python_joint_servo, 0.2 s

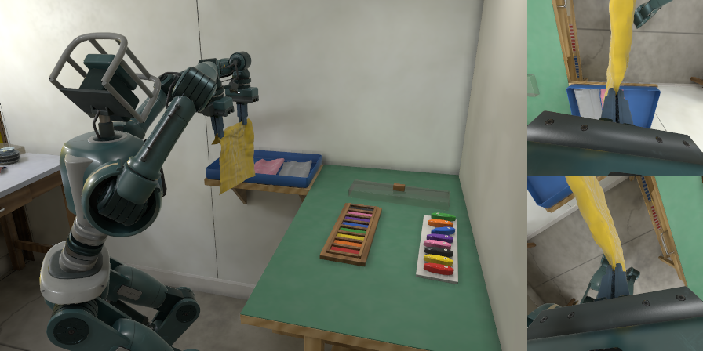R joints 142 -3 -104 79 -40 80 34, 359 113 282, 10 11 -99, 65 -76 -2, 2. L joints 128 41 -104 80 -63 107 -98, 476 254 278, -1 -1 -100, -68 73 0, 2. Torso joints 266. Base. Camera 83 -1219 658, 28 89 -36, 95 -31 -3
right.servo_j([2.478, -0.045, -1.811, 1.383, -0.702, 1.404, 0.590])
right.gripper.move(0.002)
left.servo_j([2.242, 0.723, -1.809, 1.393, -1.106, 1.871, -1.712])
left.gripper.move(0.002)
torso.move(0.266)
base.move(0.000, 0.000, 0.000)

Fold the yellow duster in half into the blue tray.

right.servo_j([2.477, -0.045, -1.812, 1.383, -0.702, 1.406, 0.590])
right.gripper.move(0.000)
left.servo_j([2.241, 0.722, -1.809, 1.392, -1.108, 1.870, -1.713])
left.gripper.move(0.005)
base.move(0.006, 0.035, 0.009)
